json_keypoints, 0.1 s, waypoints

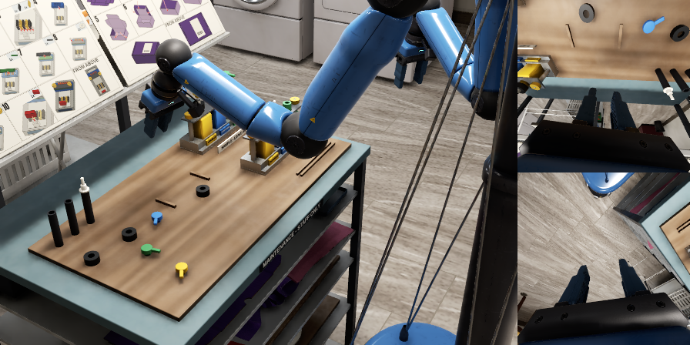R 300 -337 165, 14 -8 -99, 48 88 0, 53. L 626 302 203, 42 -4 -91, 9 100 -1, 28. Base. Camera -419 1220 941, 53 -66 -54, -79 -61 -3
{"right": {"points": [283.9, -326.9, 283.7, 282.7, -368.5, 165.4, 317.9, -304.6, 165.0]}, "left": {"points": [575.3, 307.6, 311.3, 628.2, 326.0, 202.6, 623.8, 278.6, 202.8]}, "base": [0.0, 0.0, 0.000]}

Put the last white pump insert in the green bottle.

{"left": {"points": [600.8, 384.4, 303.7, 652.3, 408.6, 195.4, 652.4, 360.9, 195.3]}, "base": [0.2, 0.2, 0.000]}
